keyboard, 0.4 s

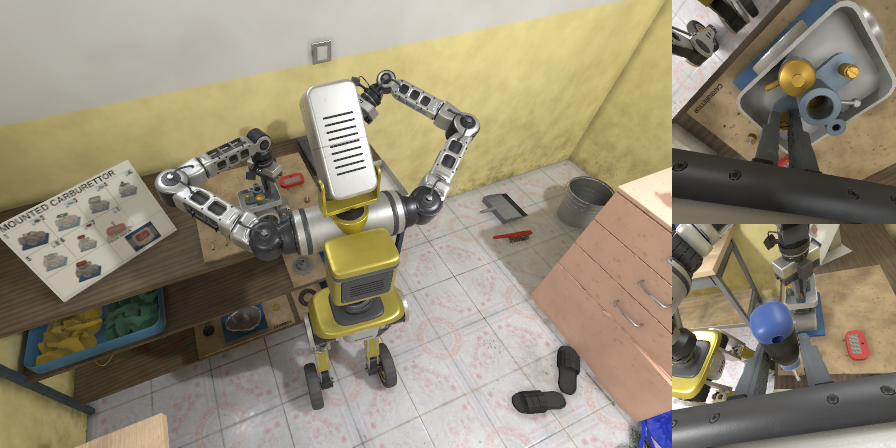R 7 704 1008, -71 55 -44, -51 1 86, 32. L -250 883 912, 0 100 -1, -85 1 53, 11. Base. Camera 1057, -1 76 65, 100 1 0

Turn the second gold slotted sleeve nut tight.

R> x10 L> s1 q7 z10
